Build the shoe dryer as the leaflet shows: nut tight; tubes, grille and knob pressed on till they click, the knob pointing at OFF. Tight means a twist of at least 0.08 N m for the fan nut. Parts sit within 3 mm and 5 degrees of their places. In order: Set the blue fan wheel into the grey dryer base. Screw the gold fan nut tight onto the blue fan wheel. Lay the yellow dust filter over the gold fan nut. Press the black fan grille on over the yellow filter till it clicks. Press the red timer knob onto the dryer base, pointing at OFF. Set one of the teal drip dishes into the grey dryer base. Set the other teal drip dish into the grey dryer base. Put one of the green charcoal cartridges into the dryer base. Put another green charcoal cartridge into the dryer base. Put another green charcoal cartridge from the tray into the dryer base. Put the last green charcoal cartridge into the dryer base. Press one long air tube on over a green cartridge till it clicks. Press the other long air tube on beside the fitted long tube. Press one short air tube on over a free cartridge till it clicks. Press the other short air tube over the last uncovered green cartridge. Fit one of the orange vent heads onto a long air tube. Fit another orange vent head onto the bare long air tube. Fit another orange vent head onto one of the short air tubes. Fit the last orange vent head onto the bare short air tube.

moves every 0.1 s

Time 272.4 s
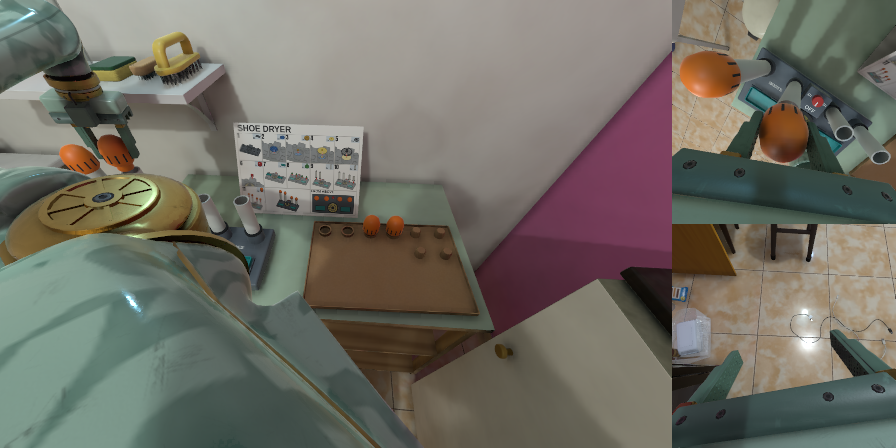C549 R525725099496580441403484485110e522614161 L380578368487599497596513526052e388533298 E550549

L500505500
L501504500
L503502500
L504501501
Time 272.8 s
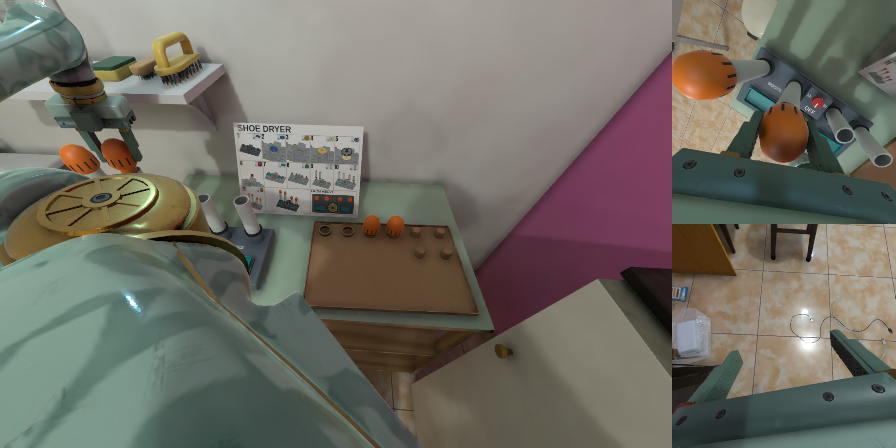C549 R525725099496580441403484485110e522614161 L380580368487599497596513526052e388534298 E550549

L504500501500500498500
L502501500501500496500
L501502500502501494500
L500502500502500492500e498511497
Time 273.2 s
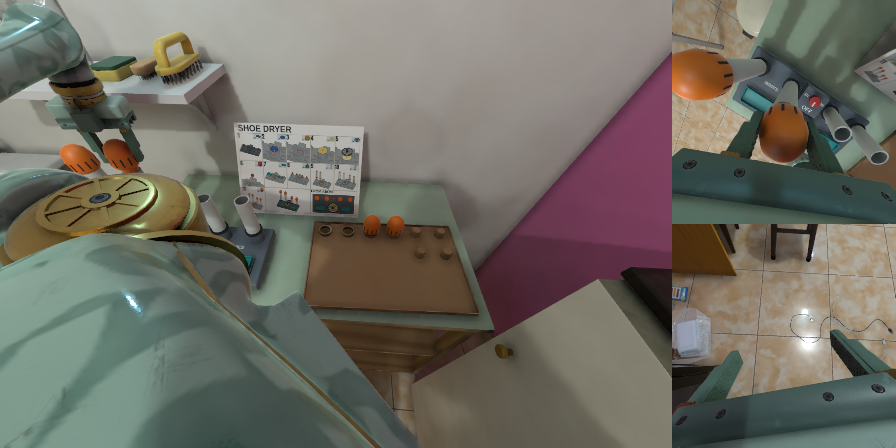C549 R526725100496580441403484485110e522614161 L381580368491600499596509525052e388535297 E550549

L499502500502500492500
L499503500502500493500
L499504500
L500504500
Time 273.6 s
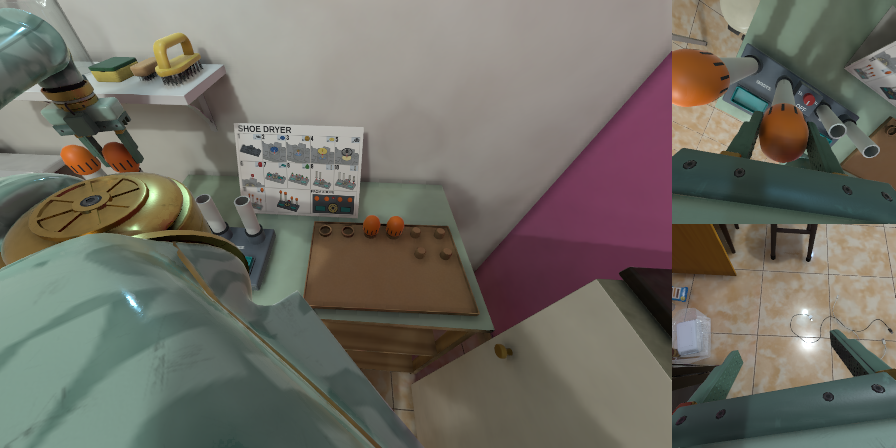C549 R526725100496580441403484485110e523614160 L380582368500600501597500526052e387538297 E550549

L500504500
L500504500
L500504500
L500504500
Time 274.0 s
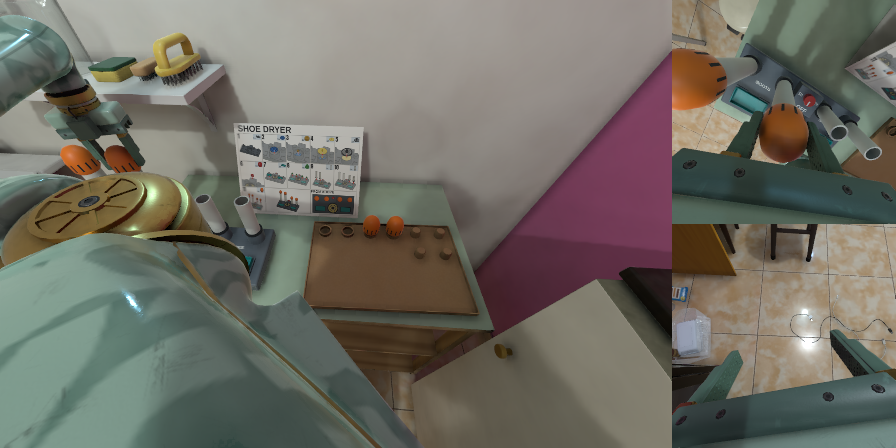C549 R526725100496580441403484485110e523614160 L380584368500600501597500526052e387539297 E550549

L500504500
L500504500
L500505500
hold
L500500500
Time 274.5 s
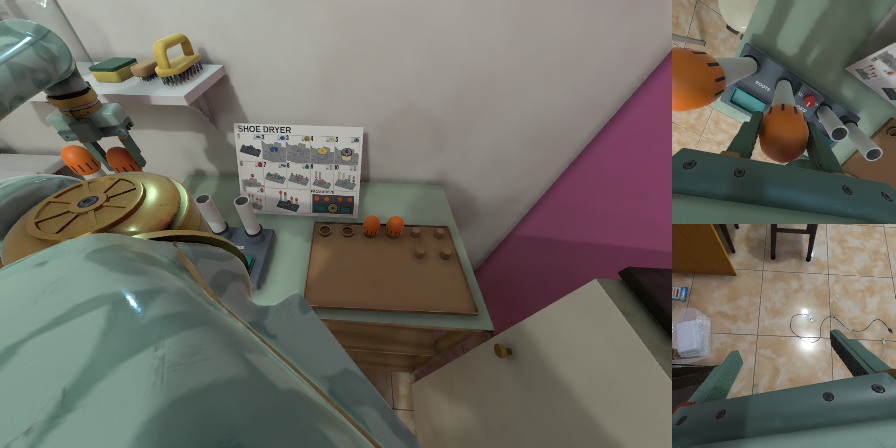C549 R525725100496580441403484485110e523614161 L380585368500600501597500526052e387540297 E550549

hold
hold
L500500500
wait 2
L500500500500500500516
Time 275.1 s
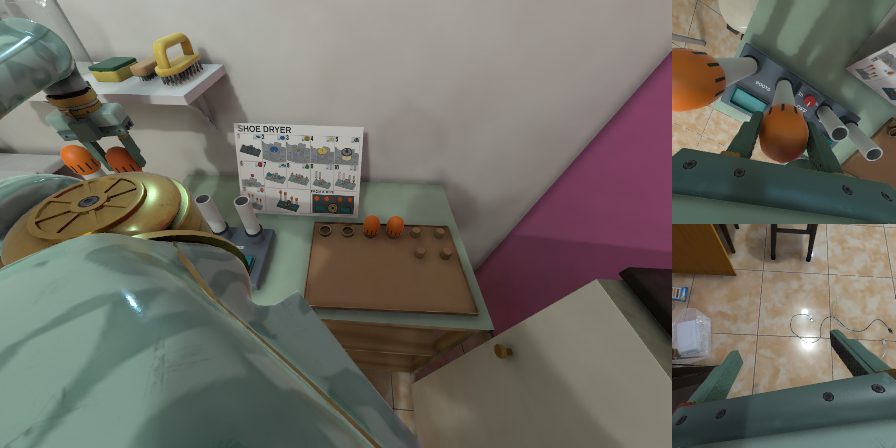C549 R525725100496580441403484485110e523614160 L380585368500600501597500526052e387539296 E550549

hold
hold
hold
L500496500
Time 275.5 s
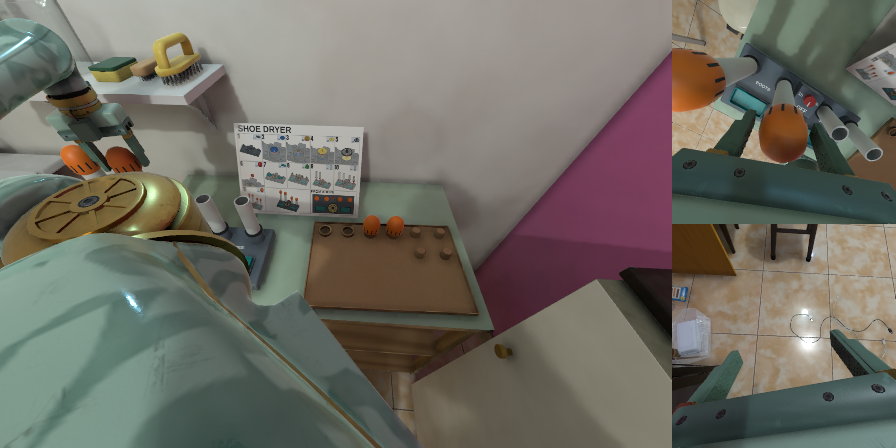C549 R525725100496580441403484485110e523614160 L380585368500600501597500526068e387540296 E550549

L500488500
L500478500
L500468500
L503462500500501500500e503478503
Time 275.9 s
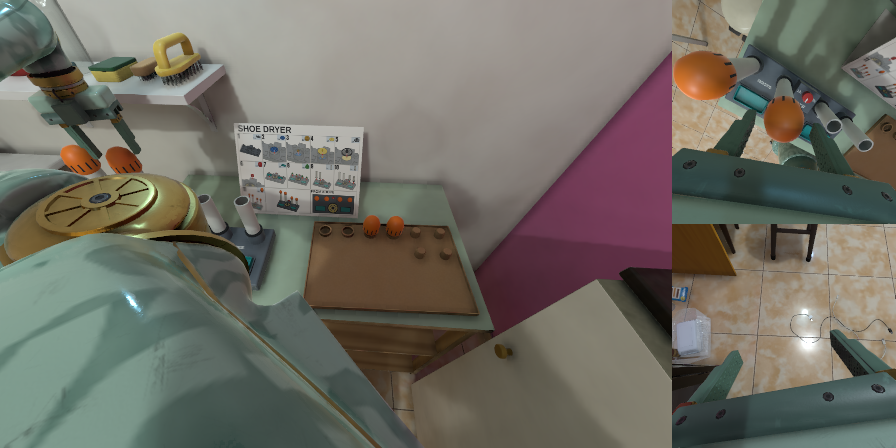C549 R525725100496580441403484485110e523614160 L380574368500600501597500526068e388534297 E550549

L510460500500502500500e504477503
L522468501500504500500e504480502
L537489501500508500500e502491501
L548507502500511500500e500502500
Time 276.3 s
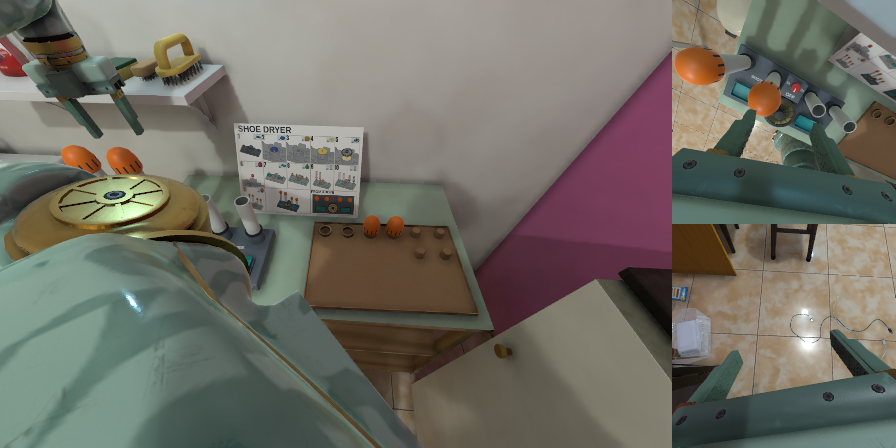C549 R526725100496580441403484485110e523615160 L391565368500600501598500517068e389527298 E550549

L551518502499511499500e500507504
L551521502499511499500e501509508
L552522501500511499500e502509512
L552522501500511499500e503510515
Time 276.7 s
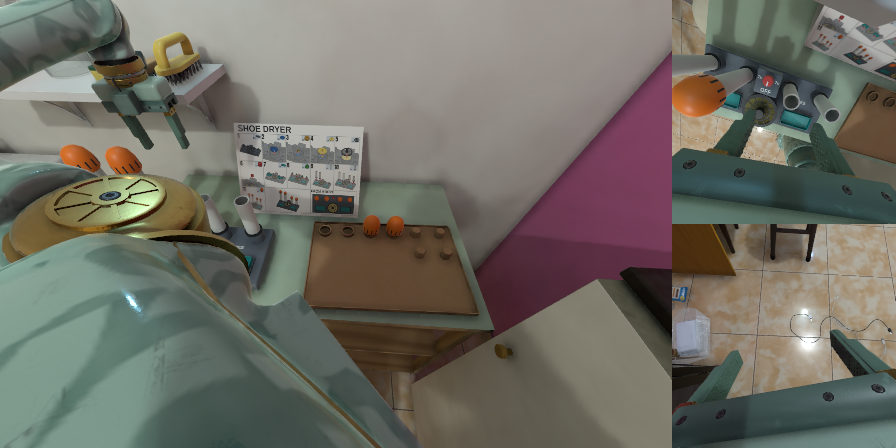C549 R525725100496580441403484485110e522614160 L412573369500600501600500502068e389530301 E550549

L552522501500511499500e504510518
L551522502500511499500e506509521
L551521502500511500500e508508523
L551521502500511500500e511509527
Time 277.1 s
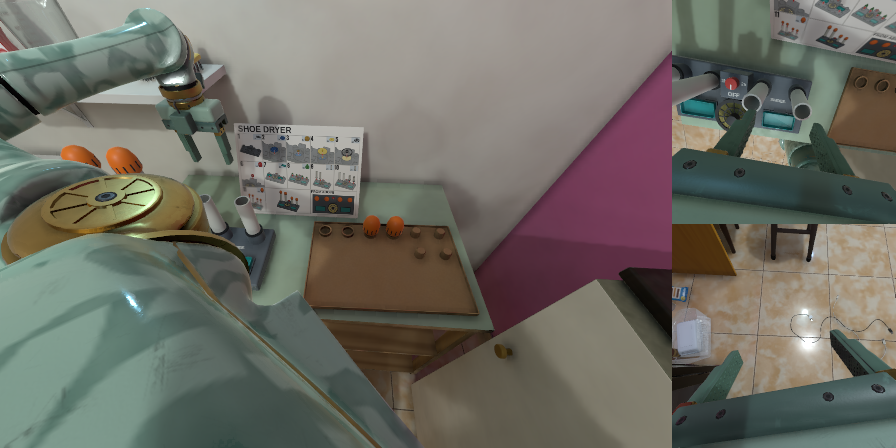C549 R526725100496580441403484485110e523614160 L434583370500600501599500486068e392533309 E550549

L551521502500512499500e513508528
L550521502500511499500e516508530
L550521501500511499500e519509532
L551521501500511499500
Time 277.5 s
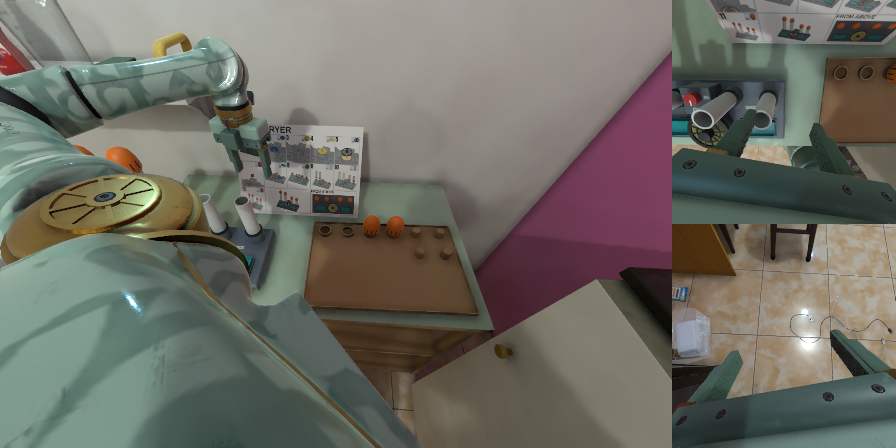C549 R525725100496580441403484485110e523615160 L455592371500600500595500470068e399537322 E550549

L551521502500511500500
L550521502500511500500
L550521502500511499500
L550521502500511499500
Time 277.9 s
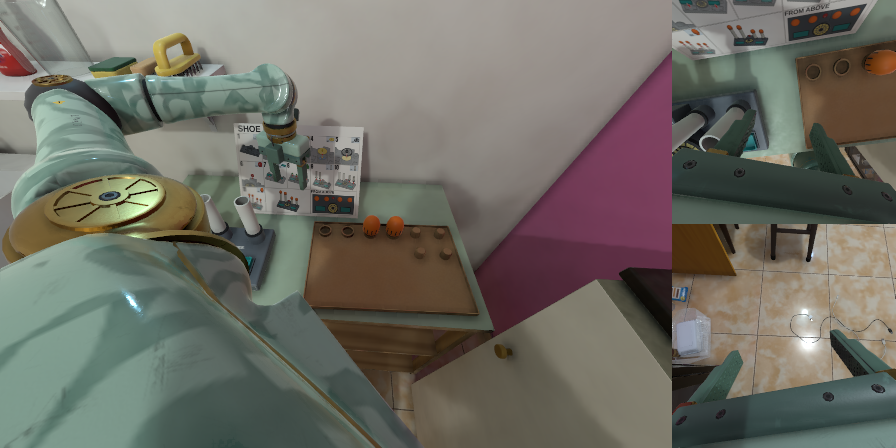C549 R525725100496580441403484485110e523615160 L476601372500600500589500455068e411540336 E550549

L550521502500511499500
L551521502501511500500
L550521502501511500500
L550520502500511499500
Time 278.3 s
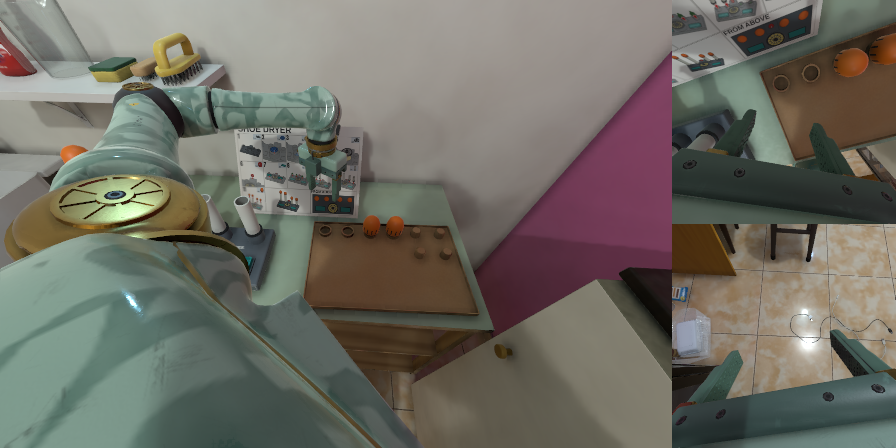C549 R525725100496580441403484485110e523615160 L497610372500600500581500441068e427546347 E550549

L550520502500511499500
L550521502501511500500e548512516
L550522502501511500500
L549522503501510499500
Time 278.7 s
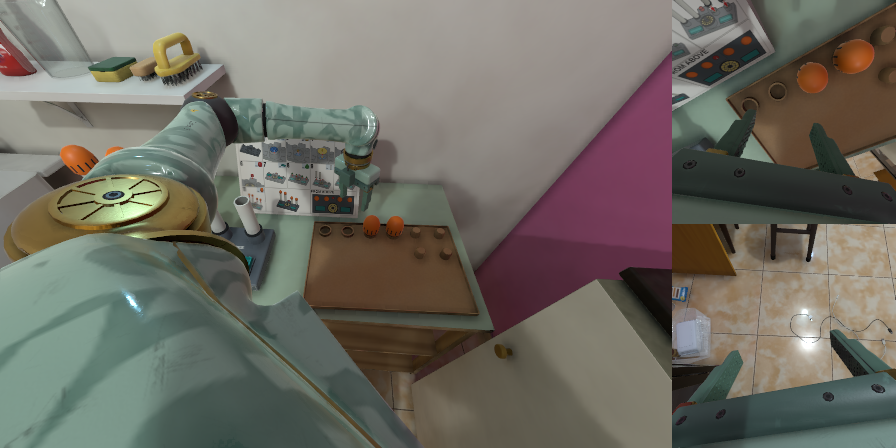C549 R525725100496580441403484485110e523614160 L518619373500600500571500429068e447552354 E550549

L545524503500510499500
L537523503500508499500
L523521502501505499500
L511515501501502500500
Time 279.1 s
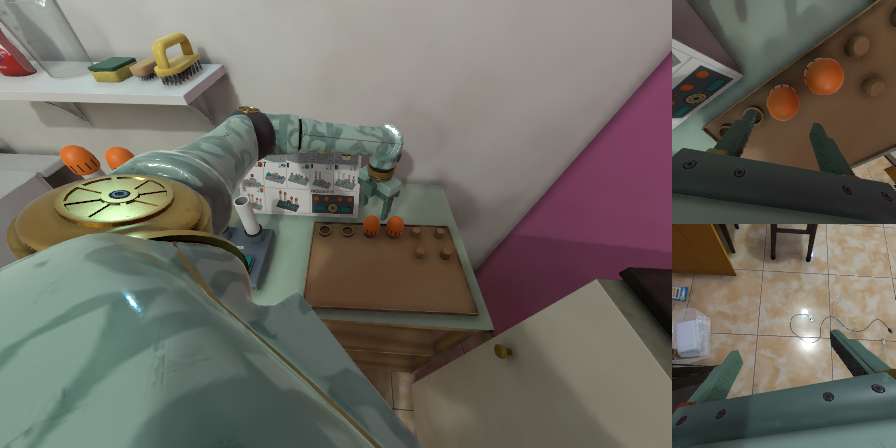C549 R525725100496580441403484485110e522614160 L531628373500600500563500423068e463558354 E550549

L503508501
hold
hold
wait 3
L499499500
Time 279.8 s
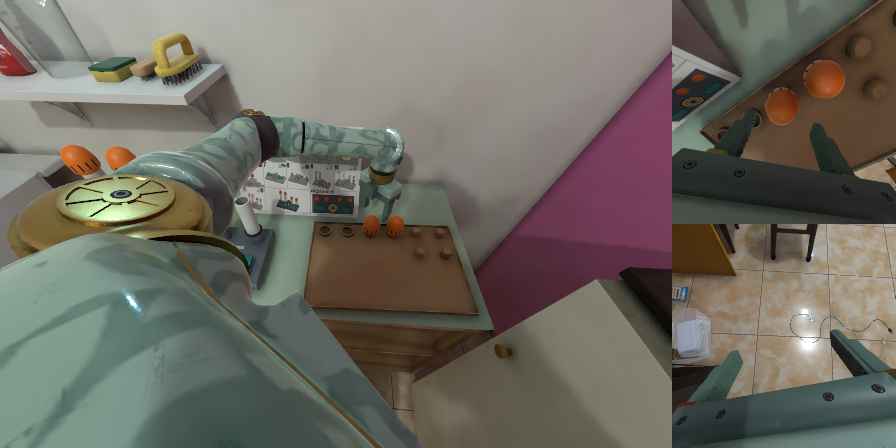C549 R525725100496580441403484485110e523614160 L532629374500600500563500423068e464559354 E550549

hold
hold
hold
L500507502
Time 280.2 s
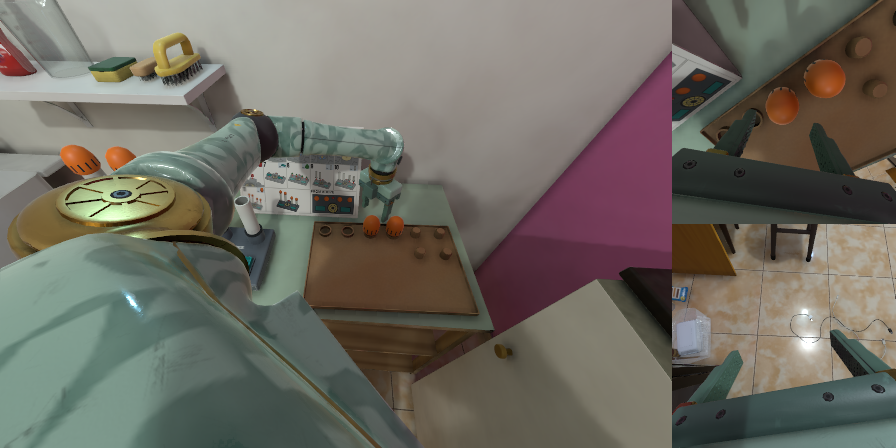C549 R525725100496580441403484485110e523614160 L532629374500600500563500423068e464559354 E550549

L499515503
L499521502
L500523501500501499500
L500524499
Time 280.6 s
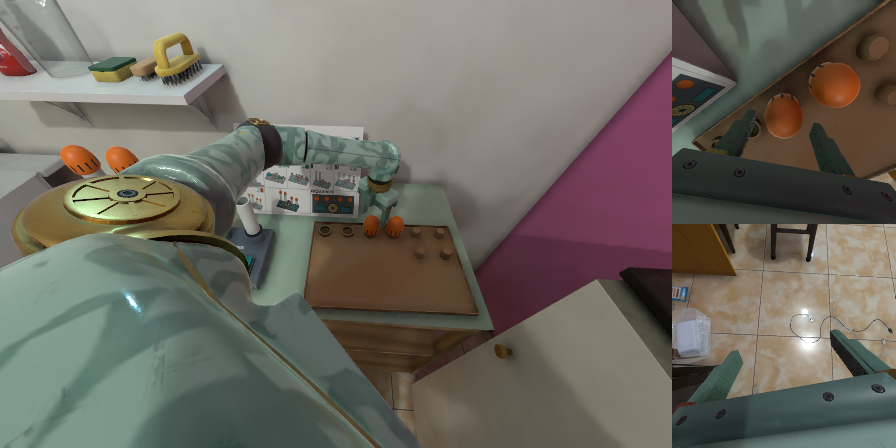C549 R525725100496580441403484485110e523614160 L532638375501600500563500422068e465563353 E550549

L500524499
L500522500
L500518500
L500510500
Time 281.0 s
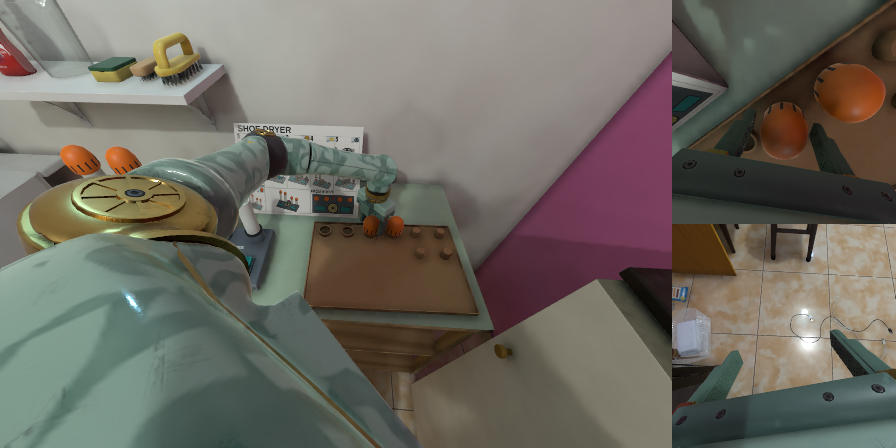C549 R525725099496580441403484485110e523614160 L532647375501600500563500422068e467567352 E550549

hold
hold
L500499500500500500460
L499499500500500500460
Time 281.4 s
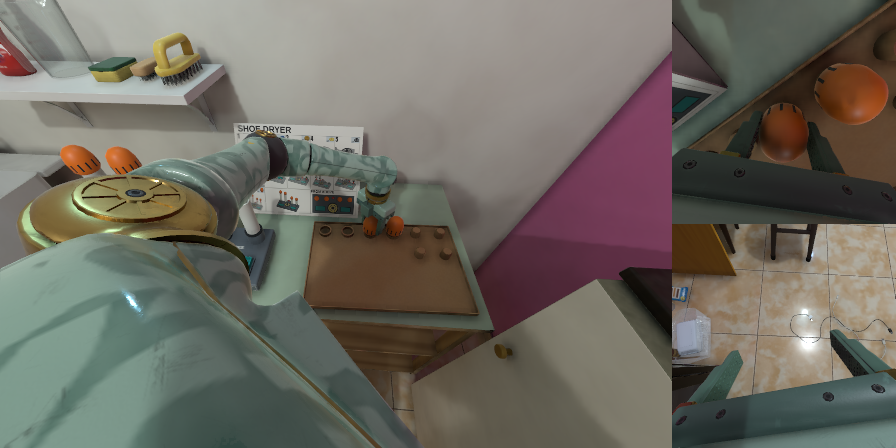C549 R525725100496580441403484485110e523614160 L532647375501600500563500422053e467568352 E550549

L500499500500500500460
L500500500500500500490
L500500500500500500490
L500499499500500500490
hold
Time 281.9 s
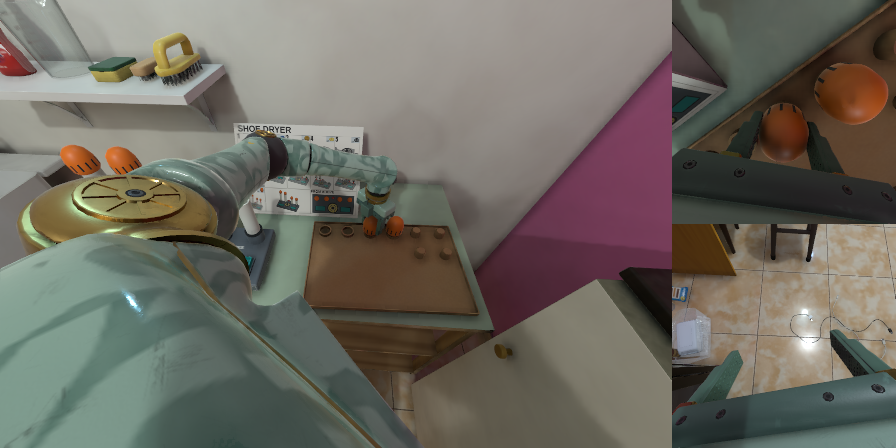C549 R525725099496580441403484485110e523614160 L532647374501600500563500422052e467568352 E550549

hold
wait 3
L500491500
L500481500
L500470501
